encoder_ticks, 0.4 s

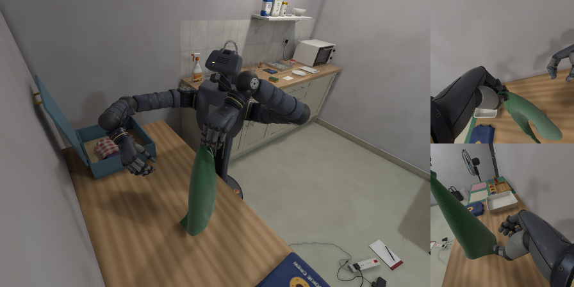R joints 93 43 -75 73 122 -63 18, 626 -129 1127, -29 66 -69, 91 40 0, 31, tips 15 24 125, 21 70 125, 4 70 125, -13 71 122, -27 72 110. L joints 123 29 -84 75 93 -74 38, 616 77 1289, 13 -20 -97, -95 26 -18, 0, tips 16 -42 124, 22 -52 126, 3 -46 125, -13 -47 122, -28 -49 109. Torso joints 641. Base. Camera 1109 212 1690, -77 -17 -62, -28 96 9
3109,2537,1198,2873,3440,1333,2258,31,15,24,125,21,70,125,4,70,125,-13,71,122,-27,72,110,3448,2374,1092,2896,3105,1206,2482,0,16,-42,124,22,-52,126,3,-46,125,-13,-47,122,-28,-49,109,641,0,0,2048

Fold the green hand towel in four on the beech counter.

3102,2519,1212,2837,3462,1316,2234,31,15,24,125,21,71,126,4,70,125,-13,71,122,-27,73,110,3457,2356,1099,2863,3104,1200,2465,0,22,-83,98,18,-23,111,5,-35,117,-13,-47,122,-28,-49,109,641,0,0,2048
